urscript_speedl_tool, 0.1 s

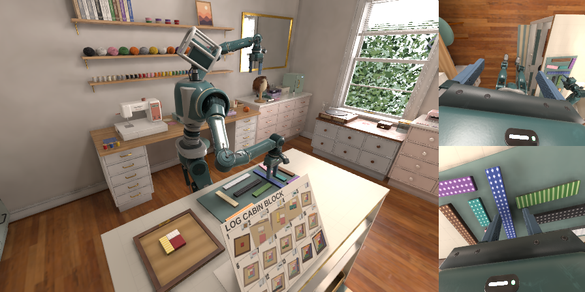R 285 637 911, -1 100 0, -77 -1 -64, 46. L 254 170 1522, 0 100 0, 41 0 -91, 110. Base. Camera 1555, 0 45 89, 100 0 0

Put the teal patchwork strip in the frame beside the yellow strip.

speedl(in_tool([0.010, -0.193, -0.001, 0.00, 0.00, 0.00]), a=5) # right
rq_move(149) # right
speedl(in_tool([0.000, 0.000, 0.000, 0.00, 0.00, 0.00]), a=5) # left
rq_move(0) # left
set_base([0.000, 0.000, 0.00])
